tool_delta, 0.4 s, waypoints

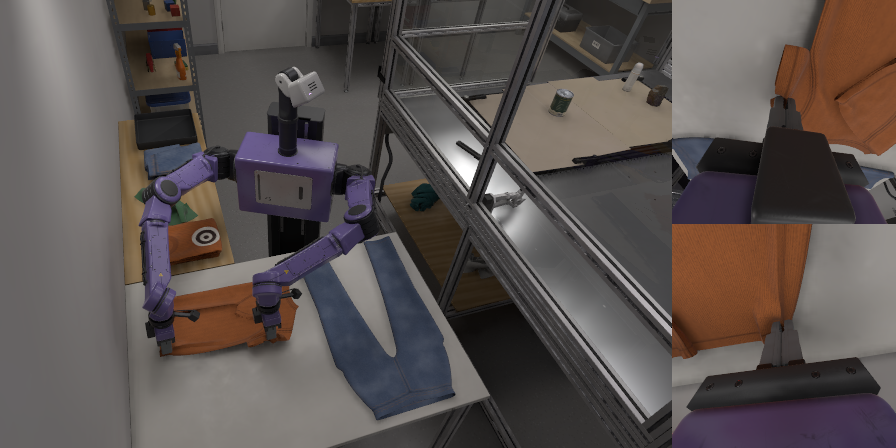R -408 1301 757, -5 99 -12, 39 -9 -92, 5. L -102 1262 796, 4 100 -9, -32 10 94, 4. Base. Camera 1329, 5 70 71, 100 -7 0

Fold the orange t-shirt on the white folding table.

R501486491479499504501 L499549472521500500502 B500500500
